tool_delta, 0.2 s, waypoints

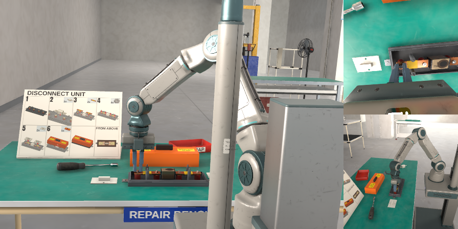R -103 438 1296, 0 100 0, 100 0 9, 9. Base. Camera 1339, 1 18 98, 100 -4 0

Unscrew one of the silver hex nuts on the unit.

R500500500500500500510 B500500500
